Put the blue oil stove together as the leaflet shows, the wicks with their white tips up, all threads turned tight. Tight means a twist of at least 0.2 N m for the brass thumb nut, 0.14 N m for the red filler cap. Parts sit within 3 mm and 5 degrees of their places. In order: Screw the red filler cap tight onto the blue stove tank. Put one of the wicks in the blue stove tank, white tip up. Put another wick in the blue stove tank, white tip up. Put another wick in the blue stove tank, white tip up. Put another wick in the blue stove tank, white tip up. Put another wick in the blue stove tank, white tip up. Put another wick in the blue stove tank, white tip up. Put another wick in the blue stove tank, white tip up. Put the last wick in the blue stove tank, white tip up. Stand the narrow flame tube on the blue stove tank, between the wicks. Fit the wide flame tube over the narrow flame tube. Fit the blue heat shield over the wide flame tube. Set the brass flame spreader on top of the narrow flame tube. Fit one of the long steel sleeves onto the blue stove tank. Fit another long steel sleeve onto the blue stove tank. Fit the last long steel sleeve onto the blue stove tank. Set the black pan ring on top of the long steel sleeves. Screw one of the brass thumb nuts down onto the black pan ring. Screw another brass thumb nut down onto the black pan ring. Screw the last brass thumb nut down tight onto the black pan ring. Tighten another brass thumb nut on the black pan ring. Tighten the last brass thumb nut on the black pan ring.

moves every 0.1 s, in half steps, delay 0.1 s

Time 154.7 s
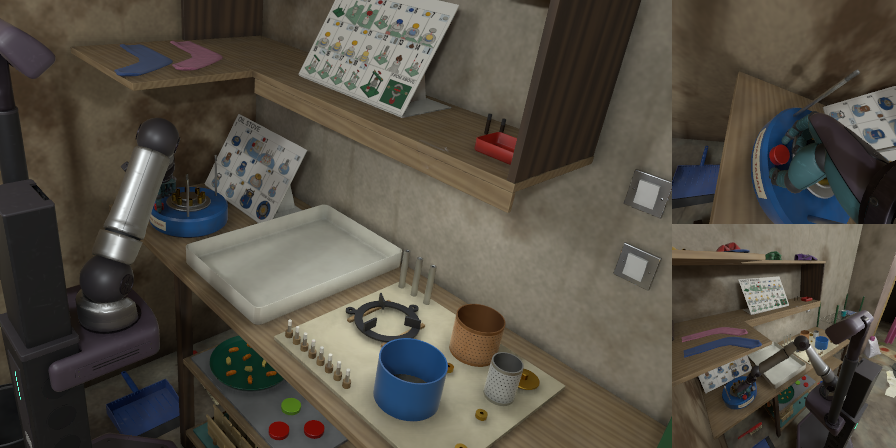C527 R376729695500600500476500597027t515518624i515576626m506543574r490540566l479539560e405633594

Ri500494500
Rt500503500i500494500
Rt500503500i500494500
Rt500503500i500494500
Rt500504500i500499499
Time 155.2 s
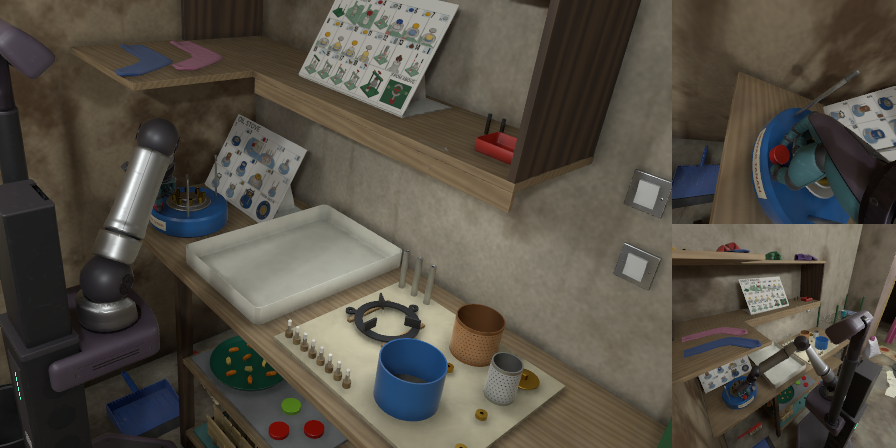C527 R376729695500600500476500597017t515524624i515568626m506543574r490540566l479539560e405633594

Rt500504500
Rt500505499i501490498
Rt501514496i503479494m500500497r500501498l500500498
Rt502524492i505470489r500500497
Rt503526491i506470488m500500497l501500497
R501498496500504500500t503526491m500500497r500500497
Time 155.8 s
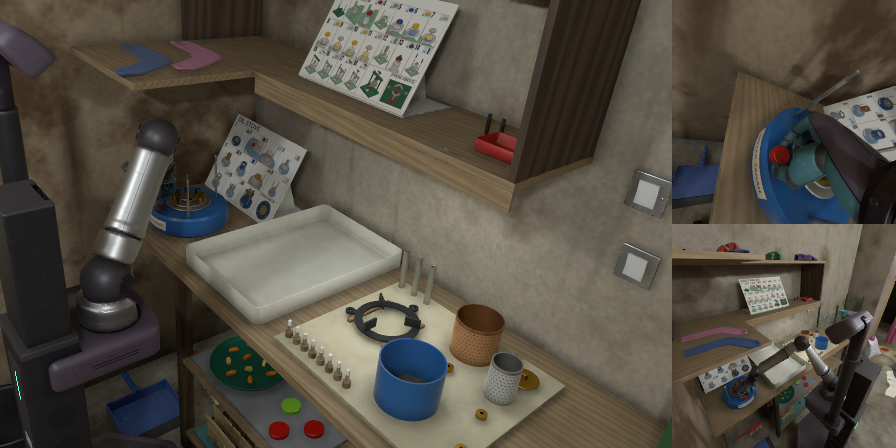C527 R376729695500600500476500597012t515527624i517565626m506544571r491540563l479539558e405633594

R500498494500516500500m500500497r500500497l501500498
R501498496500532500500m500500497l500500498
R501498496500542500500t504526491m500500497r499500497l500500498
R501498496500546500500
R504498496500548500500t507527490m500500497r500501497l500501498
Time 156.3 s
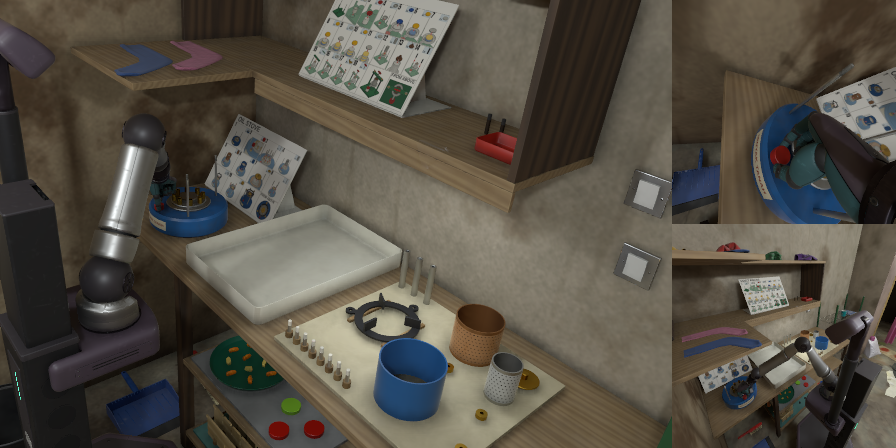C527 R375729695500600500493500600012t511527624i515565625m506544567r490540559l479539554e397631593

R501498496500548500500
R498498496501540499500t509526491m500501498l500501498
R498498496500528497500
R500498497500520497500t511526491m500501499r499501499l500501499
R500498497500498500500
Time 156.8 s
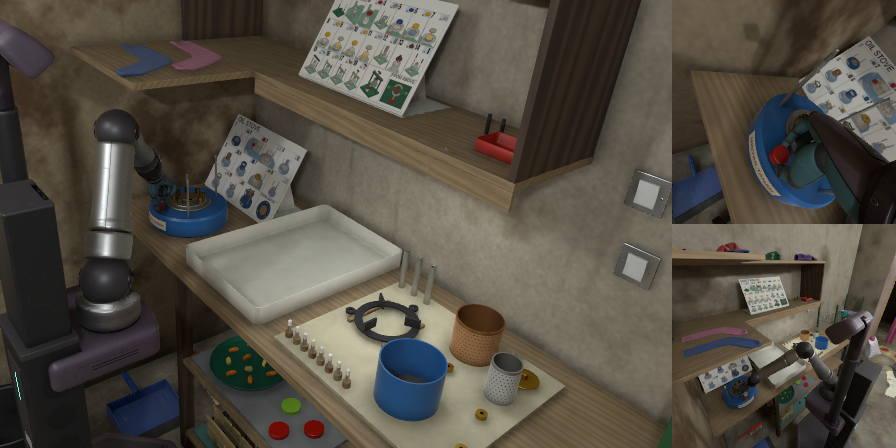C527 R376729695500600500520500598012t509528623i515564625m507545564r491541557l479541552e381630592

Rt513526491i505472489r499501499l500501499
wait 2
Rt511527490i503472488r500502500
R500498497
Rt512527490r500501500
R500498497
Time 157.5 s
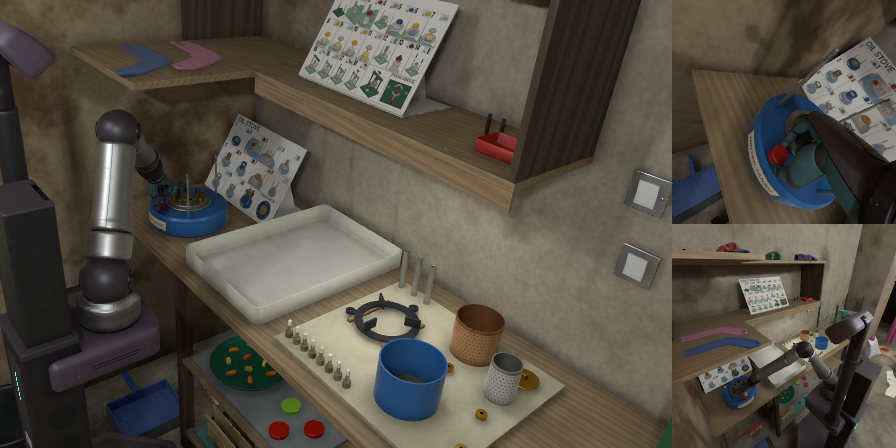C527 R377729695500600500518500598012t511527624i516564626m507545563r490543556l478542551e382630592

hold
R500498497500500500500
Rt513527490i504473489
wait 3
R497498497t507514496i501486495
R494498497t499500500i499500500
R494498497500504500500t500498500i500502500
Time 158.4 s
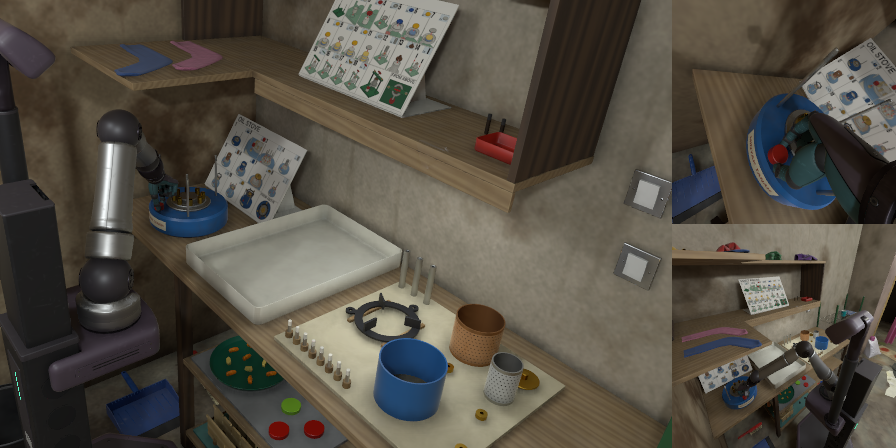C527 R377729695500600500517500599013t512527624i517564626m507545563r490543556l478542551e383630593

Rt501496500i500504500
Rt503491500i500510500m500499503r500499502l500499501
Rt504491500i500510499m500499506r500500504l501497503
Rt502496500i499506499m500500506r500499504l500499504
Ri499501500m500500506r500497504l500499503
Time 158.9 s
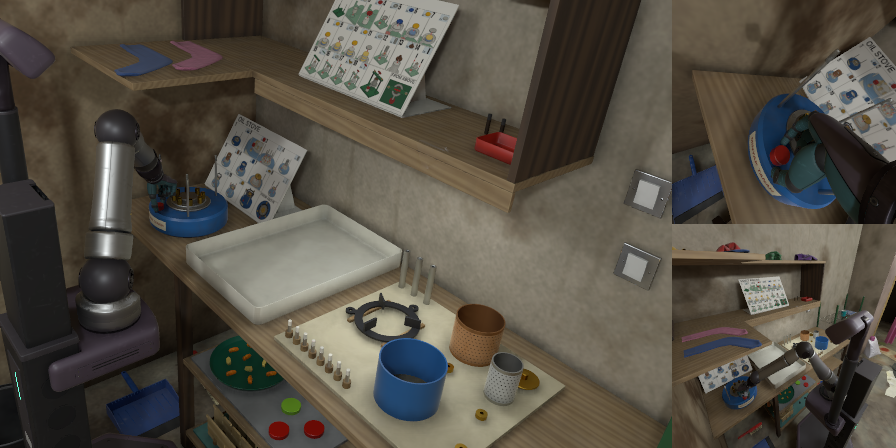C527 R376729695500600500519500598026t513518624i516574626m507544566r490542558l478541552e382630593

Rm500500505r500497504l501499505
Rt501501500r500498504
R500498497500494500500t501501501m500500502r500500502l501500504
R500498497500484500500r500500502
R500498497500472500500
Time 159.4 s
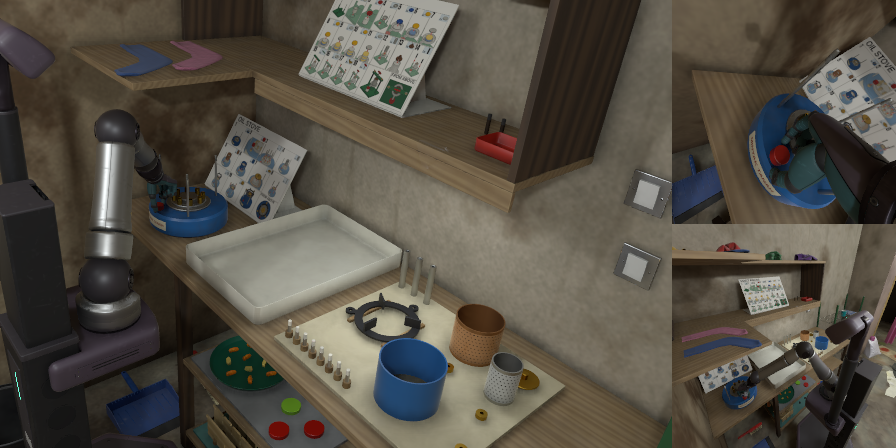C527 R376729695500600500518500598027t515518624i515575626m507544573r490539564l479539559e382630593

R500498497500464500500r500501501
R498498496500458500500
R498498496501456501500
R500498497501460501500
R500498497501466501500
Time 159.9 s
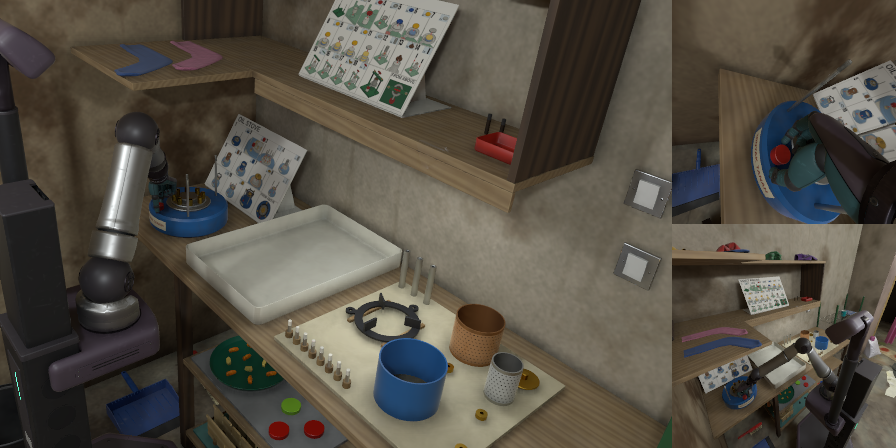C527 R376729695500600500492500600026t515518625i515575626m507544574r490540566l479539560e395631593

R500496497500478500500
R500496497500488500500
hold
hold
hold
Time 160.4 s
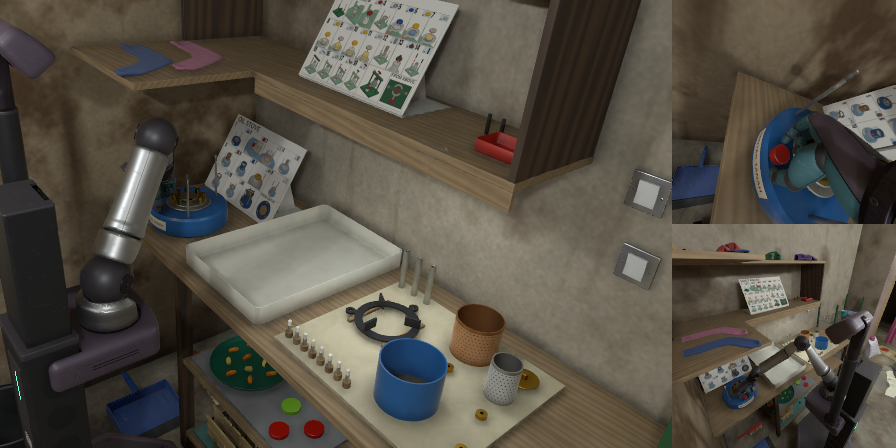C527 R376729695500600500476500597026t515518625i515575626m507544574r490540566l479539560e404633594

Rt500506500i500494500
hold
Rt500506500i500494500
Rt500505500i500494500
Rt500505500i500494500
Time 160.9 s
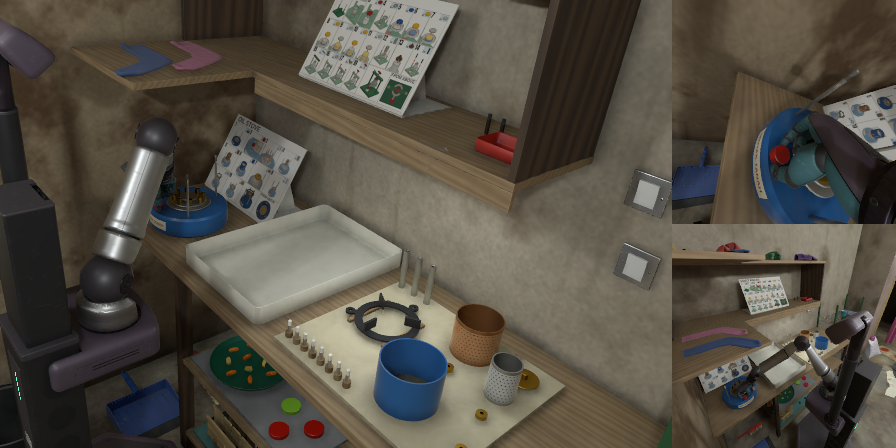C527 R376729695500600500476500597017t515525625i515569626m507544574r490540566l479539560e404633594

Rt500503500i500496500
Rt500511497i501489497m500500499r500500499l500500499
Rt502521493i503479493m500500497r500500497l500500497
R500498497500502500500t503529489i505472488
R500498497500514500500i505473489m500500497r500500497l501500497
R497498497500530500500t503529489i504471488m500500497r500500497
R496498496500542500500m500500497l501501498
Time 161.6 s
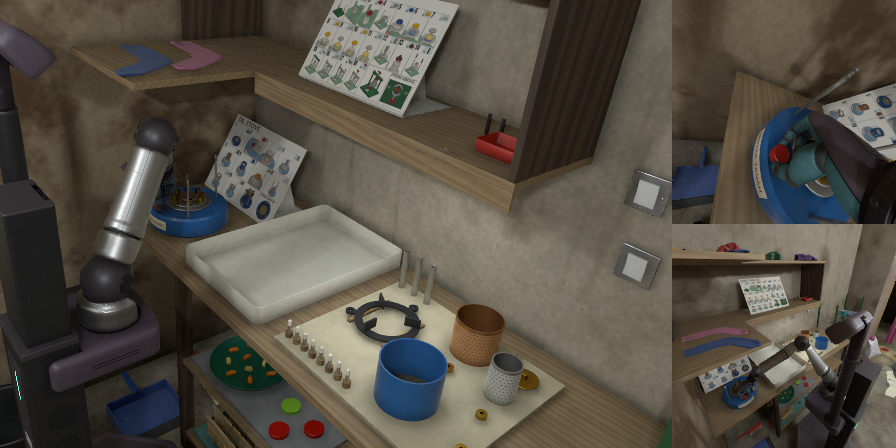C527 R376729695500600500479500598012t516528624i519565626m507544571r490540562l479539557e403633594

R497498497500546500500m500500497r500500497l500500498
R503498497500548500500t508529489i505472489m500500497l500500498
R503498497500546500500t511529489m500500497r500501497l500500498
R500498497500490500500
Rt513529489m500501497l500501498
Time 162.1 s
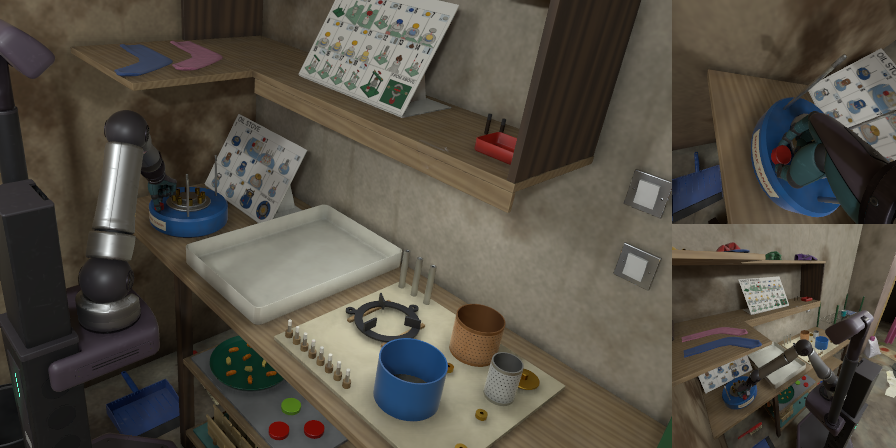C527 R375729695499600500510500599011t509529624i519565626m507544566r490540558l479540553e386630593

hold
Rt511529489r500501499
hold
Rt507518495i500481493
Rt501503499i499497499r500499500
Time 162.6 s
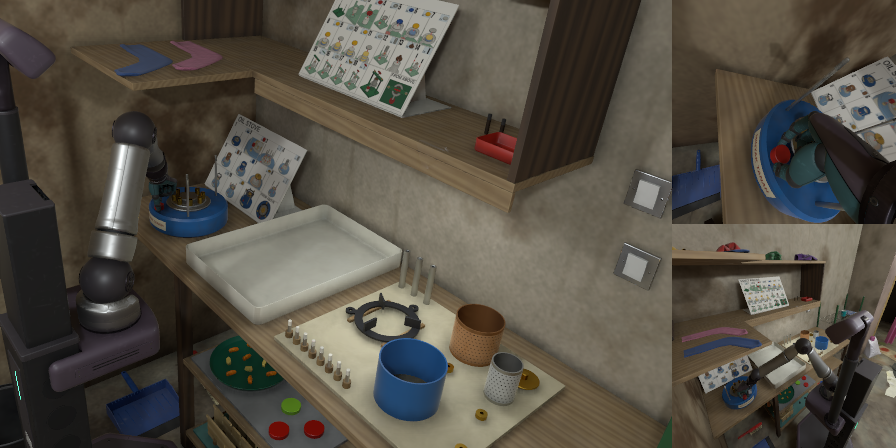C527 R376729695500600500499500600012t512528624i520565626m507545563r490542557l478541551e391630593

Rt500498500i500502500
R497498497t500497500i501504500
Rt502492500i501508500m500499502r500500502l500500501
Rt503490500i498509500m500499506r500500504l501498503
Rt503494500i497505500m500498507r500499503l500499505
Rt502499500i496501500m500499507r500499506
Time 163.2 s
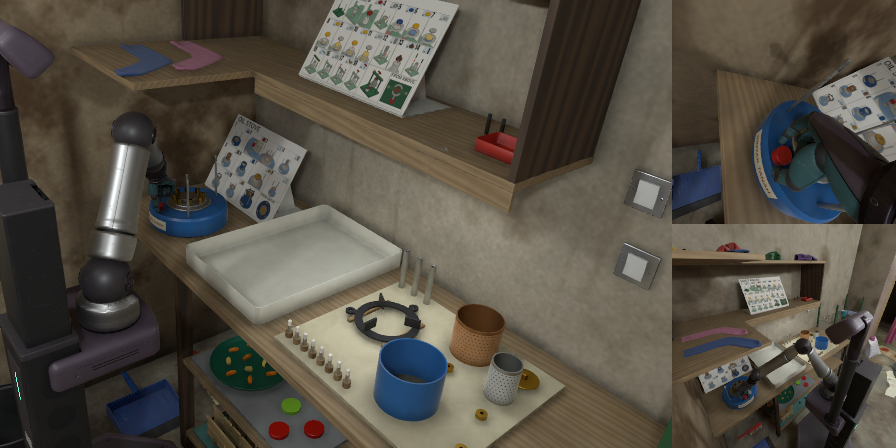C527 R375729695499600500499500600025t513519624i519574626m507544565r491541559l479540553e391630593

Rm499500505l500500502
Rm499501504r499501503l500500502
R500498497500496500500r500500502
R500498497500488500500m500500501r500500502l500500502
R501498499501480499500
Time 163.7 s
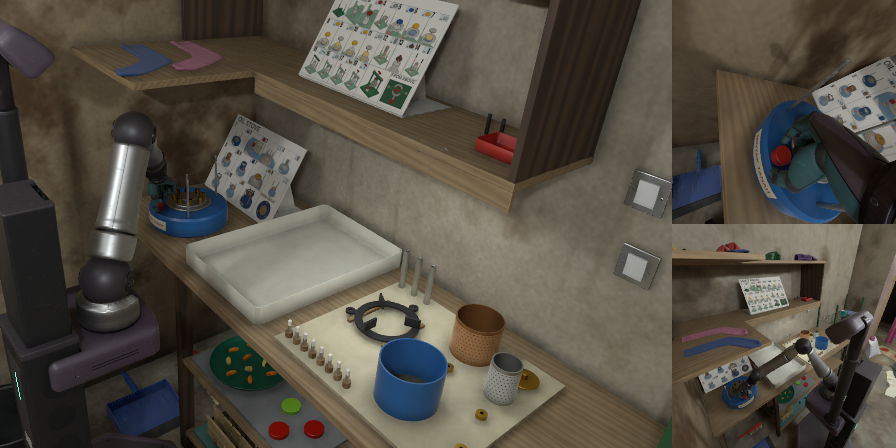C527 R375729695499600500499500600026t515518624i515575626m506544574r490540565l478539558e391630593

R503498497501472499500
R501496496500468500500l501500501
R501496496500472500500
R500496497501480501500
hold
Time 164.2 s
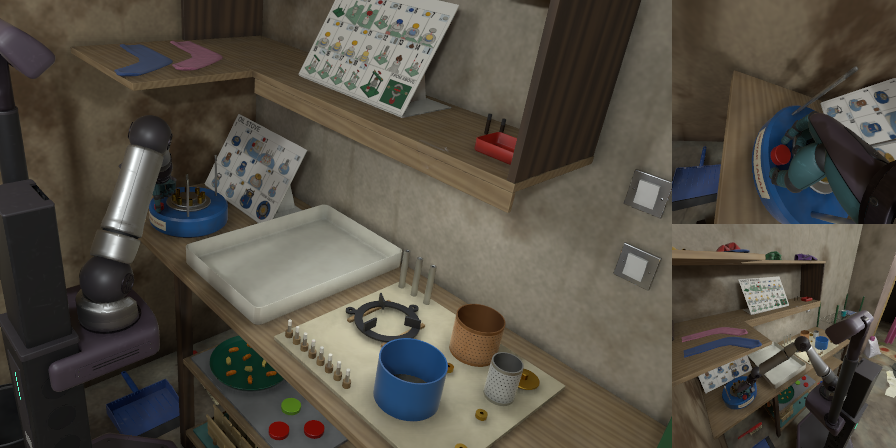C527 R376729695500600500480500598026t515518624i515575626m506543574r490540566l479539559e402632594

hold
R500498497500498500500
hold
hold
Rt500503500i499495499
Rt500505500i499494499
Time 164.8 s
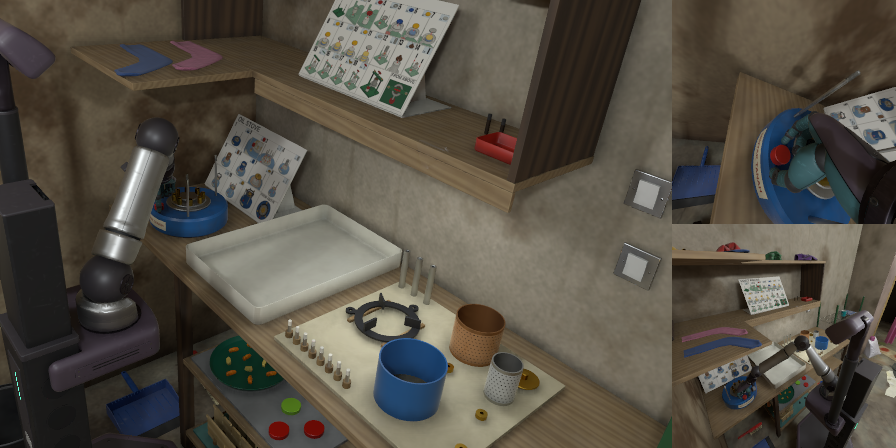C527 R376729695500600500475500597026t515518624i515575626m506543574r490540566l479539560e404633594

Ri500495500
Rt500504500i500496500
Rt500504500i500496500
Ri500495500
Rt500504500i500498500
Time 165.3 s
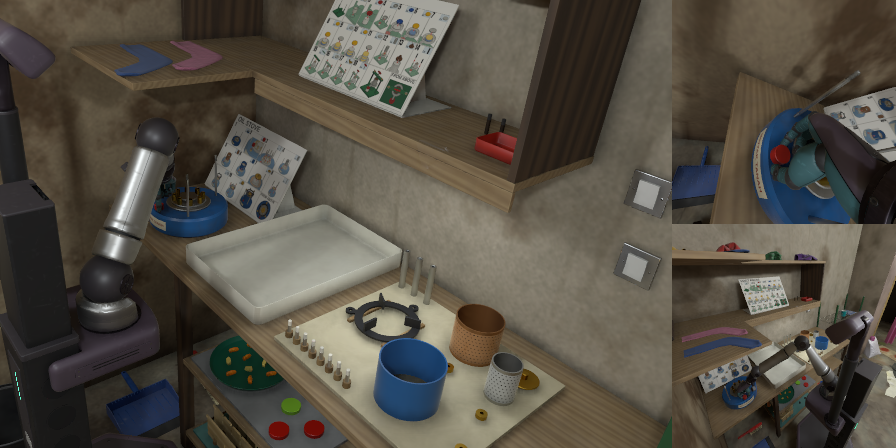C527 R376729695500600500475500597017t515524624i515569625m506543574r490540566l479539560e404633594

Rt500504500i500501500
Rt500502499i500495499
Rt501512497i502484496m500500498r500501498l500500498
Rt502522493i504474491m500500497r500500497
Rt503527491i505472489m500500497r500500497l500500497
Rt503527490i505472489m500500497r500500497
R498498496500512500500m500500497r500500497l501501498
